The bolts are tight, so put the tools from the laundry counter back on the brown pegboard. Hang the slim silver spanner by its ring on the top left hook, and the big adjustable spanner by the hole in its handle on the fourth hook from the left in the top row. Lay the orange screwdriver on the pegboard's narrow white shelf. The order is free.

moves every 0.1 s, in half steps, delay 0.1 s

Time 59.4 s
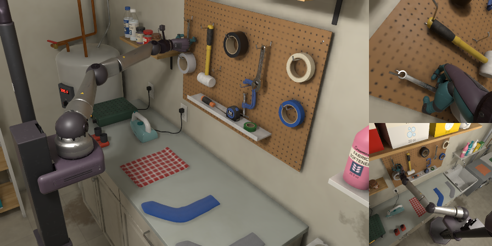C530 R508627711538491592592510463036t515511617i515580617m507544571r490540562l478539555e402645610

Ri501513503
Rt499500501i501513502m500500501r500500502l500500502
Ri501515500
Ri502518499l500500502
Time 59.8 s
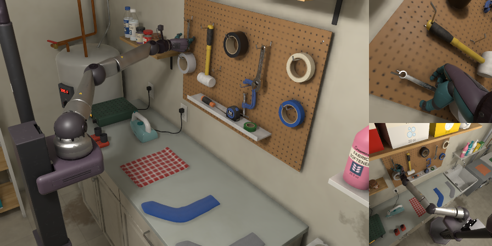C530 R506627709538491592592510462043t516504624i514581626m507543573r490540565l478539557e401645610

Rt500499500i502519498
Ri502520498l501500501
R516500502i502521498
R512500489i503521497
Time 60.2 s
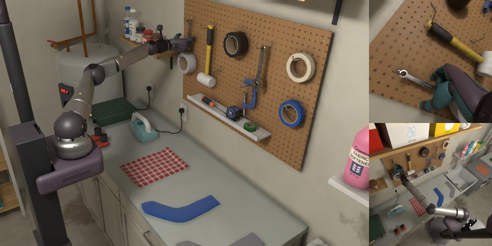C530 R505627709539491592592510462045t515503625i515584626m507543574r490540566l478539559e401645610

R505500470i503522496
R494500448i503522495
R478502427
R452506418i500509497
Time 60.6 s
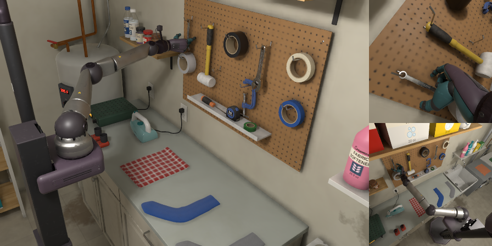C530 R505627707538491592592510463053t515503625i517598625m507543574r490540566l479540559e396643610

R426508413i498490502
R409514413i497485503
R404518411i498486503
R404522411
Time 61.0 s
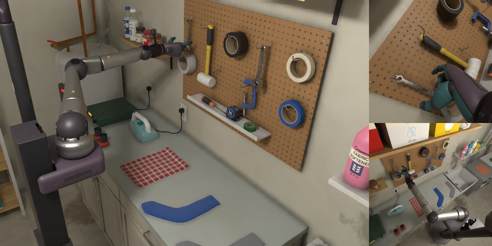C530 R496629694537491592593510464053t515503625i516598624m507543574r490540566l479540559e378638606

R409520410i500497500
R413518414
R417516422
R429514435
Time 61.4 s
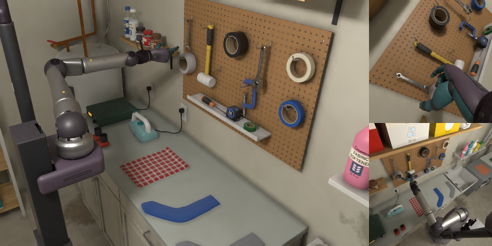C530 R481632680537491592593510464049t515503625i515591625m507543574r490540566l479540559e359636599

R446510449
R468506467
hold
hold
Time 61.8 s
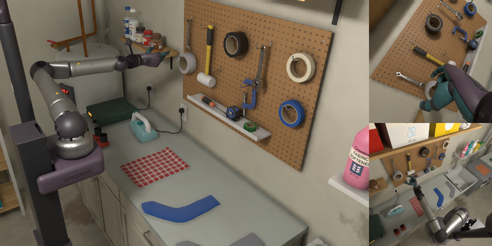C530 R471635671537491592593510464049t515503625i515591625m507543574r490540566l479540559e348637593

R499498496
hold
hold
hold
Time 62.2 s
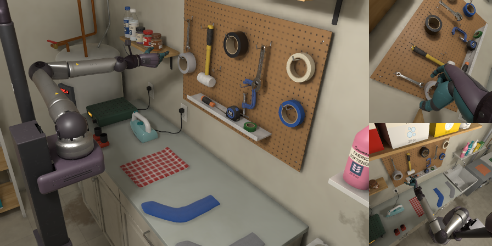C530 R470635671537491592593510463049t515503625i515591625m507543574r490540566l479540559e347637592

hold
hold
hold
hold
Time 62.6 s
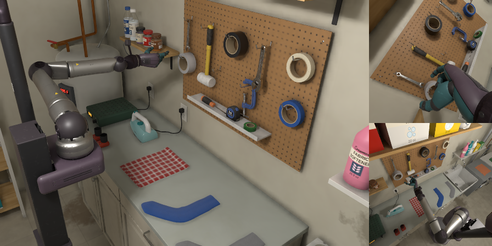C530 R470635671537491592593510463049t515503625i515591625m507543574r490540566l479540559e347637592

hold
hold
hold
hold
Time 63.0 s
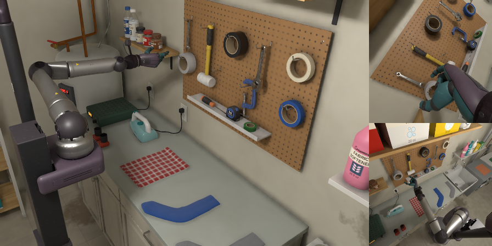C530 R470635671537491592593510463049t515503625i515591625m507543574r490540566l479540559e347637592

done
